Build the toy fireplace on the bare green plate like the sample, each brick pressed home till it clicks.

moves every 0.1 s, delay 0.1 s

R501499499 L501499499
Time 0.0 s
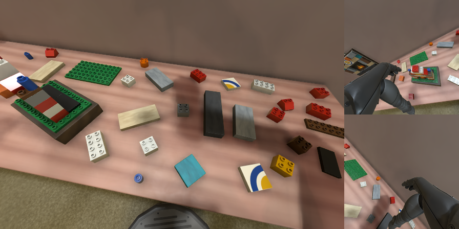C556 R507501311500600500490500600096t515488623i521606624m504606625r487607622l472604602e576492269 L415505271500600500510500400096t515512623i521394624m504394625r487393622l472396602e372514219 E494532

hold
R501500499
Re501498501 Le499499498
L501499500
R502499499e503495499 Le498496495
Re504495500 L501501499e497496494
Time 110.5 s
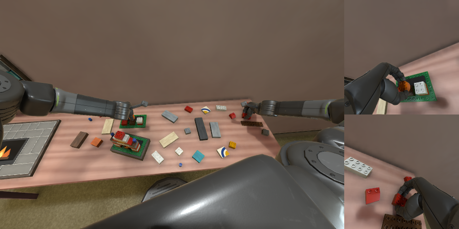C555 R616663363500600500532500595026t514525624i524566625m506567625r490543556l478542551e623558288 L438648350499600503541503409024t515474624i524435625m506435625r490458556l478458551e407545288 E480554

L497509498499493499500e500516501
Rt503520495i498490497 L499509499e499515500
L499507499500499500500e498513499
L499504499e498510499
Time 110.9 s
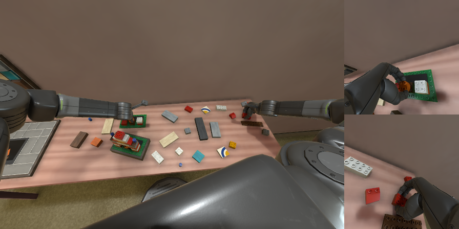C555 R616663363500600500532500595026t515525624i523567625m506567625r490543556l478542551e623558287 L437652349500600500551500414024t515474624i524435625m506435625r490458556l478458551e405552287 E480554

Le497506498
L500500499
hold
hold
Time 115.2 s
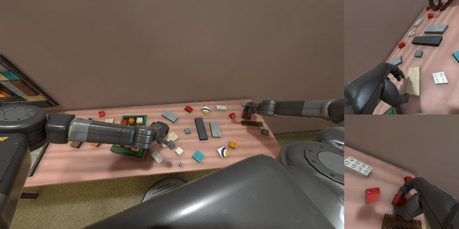C555 R616663363500600500532500595026t515525624i523567625m506567625r490543556l478542551e623558288 L488651317500600500459500409043t515482624i524425625m506424625r490460566l478461559e405570285 E480554

L534507477500519499500e519513505
L530506479500517499500
L526506482500515500500
L517505488500510500500
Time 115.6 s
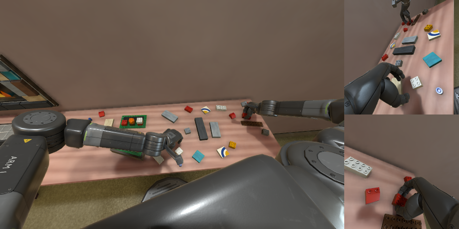C555 R616663363500600500532500595026t514525624i523566625m506567625r490543556l478542551e622558288 L502654307500600500435500424043t515482624i524425625m506424625r490460566l478461559e412576287 E480554

L508503493500505499500e506507500
L502501497500502499500e501507498
Le501504499
hold
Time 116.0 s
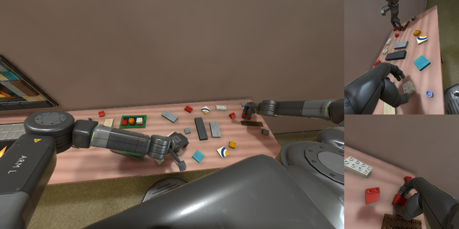C555 R616663363500600500532500595026t514525624i523566625m506567625r490543556l478542551e622558288 L507656304500600500428500431043t515482624i524425625m506424625r490460566l478461559e415578287 E480554

hold
hold
hold
L499500500
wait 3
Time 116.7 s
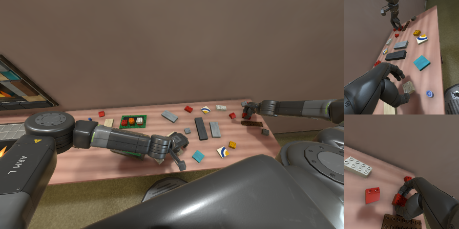C555 R616663363500600500532500595026t514525624i523566625m506567625r490543556l478542551e622558288 L507656304500600500428500431043t515482624i524425625m506424625r490460566l478461559e415579287 E480554

Rt502520494 L498502500
L498506500
L499510499
L499512499t500498500i500502500m500502500
L499511499t500495500i500504500m500505500
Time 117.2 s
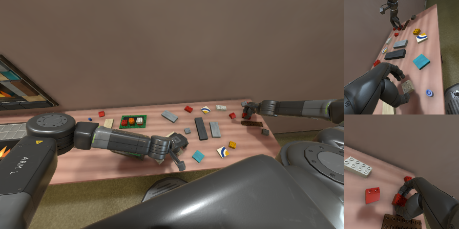C555 R616663363500600500532500595026t514525624i523566625m506567625r490543556l478542551e622558288 L507659304500600500428500430043t515482624i524425625m506424625r490460566l478461559e415581286 E480554

L499508500500499500500i500504500e501511496
L500505499t500496500i500504500m500505500e500512495
L499502499500500500500t500496500i500504500m500505500e498511494
Li500504500m500505500
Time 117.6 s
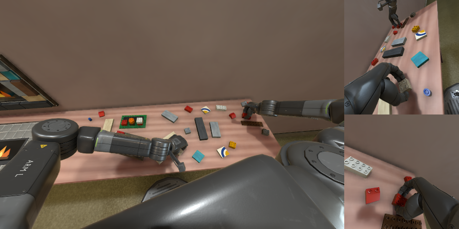C555 R616663363500600500532500595026t514525624i523566625m506567625r490543556l478542551e622558287 L507662304500600500429500430033t515477624i524429625m506430625r490460566l478461559e415585285 E480554

L499500500t500501500i500504500m501500500
Lt500497500i500501500m500501500
Lt501488497i499503499m500505498r500500498l501500499
L499498499t502479495i499507498m499509497r500500497l501500497
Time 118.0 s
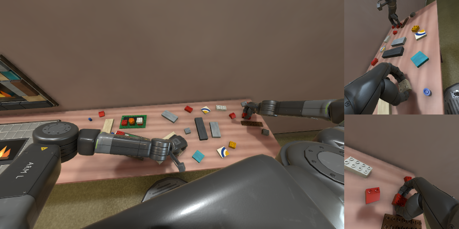C555 R616663363500600500532500595026t514525624i523566625m506567625r490543556l478542551e622558288 L507663304500600500428500430029t515477624i524432625m506432625r490460566l478461559e415587284 E480554

L499492500t502479494i499509498m499510496r500500497
L498485501t502480494i499511497m500511496r500500497l501500497
L493480503500498500500r500500497
L486479506500496500500r500500497l500500498
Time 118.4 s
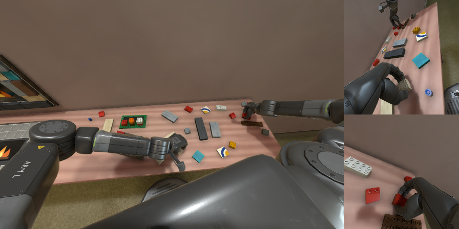C555 R616663363500600500532500595026t514525624i523566625m506567625r490543556l478542551e622558288 L507659305500600500429500430027t515474624i524432625m507433625r490460562l479461556e414585284 E480554

L475480512500493500500t501480494m499511496r500500497l500500498
L465482519500490500500e476481495
L457485522499488500500r500499497l500499498
Rt503520494i499491498 L454486524500487500500
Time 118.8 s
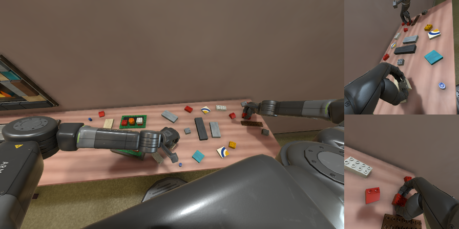C555 R616663363500600500532500595026t514525624i523566625m506567625r490543556l478542551e622558288 L495651311500600500437500422026t515474624i524433625m506433625r490460559l479461553e406579283 E480554

L453489525500487500500
L453490525500487501500t502480494r500499499l500499499
L453491525500486501500e479486488
L453493524500487501500e481486488
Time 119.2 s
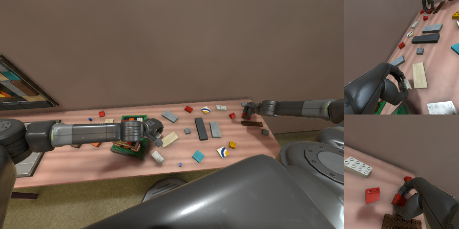C555 R616663363500600500532500595026t516526624i523567625m506567625r490543556l478542551e623558288 L476647321499600499454499411026t515474624i524433625m506433625r490459557l478459552e394573277 E480554

L453494524500487500500r499499499l500499499e483488488
L453495525500487500500e485491488
L452497525500486500500e487493489
L453498525500486501500e490494491
